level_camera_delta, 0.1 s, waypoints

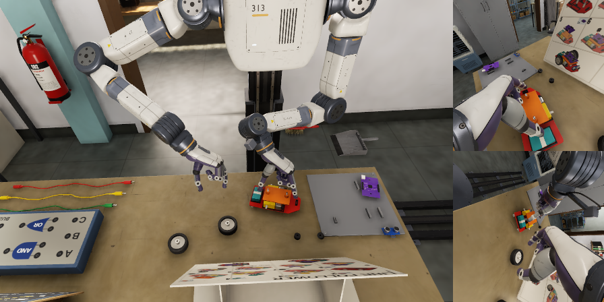R -87 664 533, 3 88 -48, 99 5 15, 39, tips 15 10 124, 15 84 126, 6 44 74, -10 40 66, -21 39 59. L 116 713 538, -12 90 -41, -95 1 30, 68, tips 15 9 123, 15 -104 124, 6 -44 74, -10 -40 66, -22 -39 60. Base. Camera 771, -5 70 72, 100 7 0

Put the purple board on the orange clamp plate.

R500500500500500500499t500500500i500501500m500500500r500500499l499500499 L526473503499519501501t500500500i500500500m500500500r500500500l500500500 B500501500
